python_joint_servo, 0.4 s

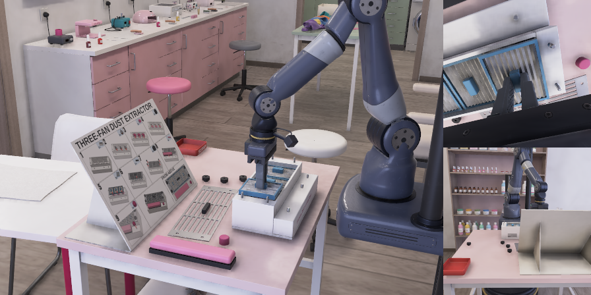R joints -31 25 106 0 50 31, 368 186 117, 0 -1 -100, -1 100 -1, 13. Torso joints 505. Base. Camera -3 1469 718, 33 -87 -35, -93 -36 2
arm.servo_j([-0.545, 0.434, 1.851, -0.005, 0.864, 0.539])
arm.gripper.move(0.013)
torso.move(0.505)
base.move(0.000, 0.000, 0.000)

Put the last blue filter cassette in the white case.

arm.servo_j([-0.546, 0.453, 1.858, -0.005, 0.837, 0.540])
arm.gripper.move(0.007)
